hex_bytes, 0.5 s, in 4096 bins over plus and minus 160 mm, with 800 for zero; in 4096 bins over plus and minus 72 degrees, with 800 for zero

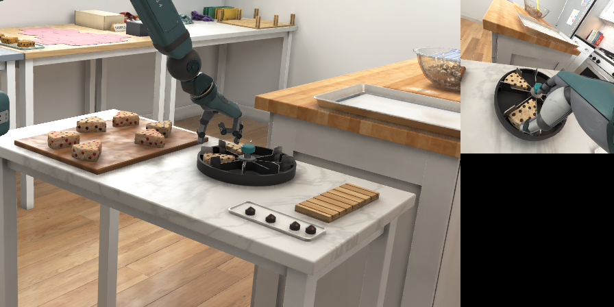R 11 453 1567, -7 96 28, 96 0 27, 49, tips 15 3 125, 15 90 125, 6 43 74. Base. Camera 534, 2 30 95, 100 -8 0

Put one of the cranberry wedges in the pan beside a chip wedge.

90F55A7D783079471060D7FF7A38007FB8617FF800800800800800800
